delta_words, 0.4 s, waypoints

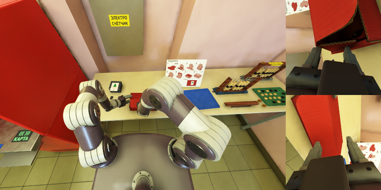R 4 655 404, 0 70 71, 0 -71 70, 65. L -122 737 486, 64 46 62, -35 89 -31, 56. Base. Head 0 54. Camera 857, 0 81 58, 100 0 0

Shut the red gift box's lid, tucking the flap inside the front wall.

R right 2 down 8 away 6 tipaway 0 L down 2 tipaway 0 open 1 B500500500 E498497
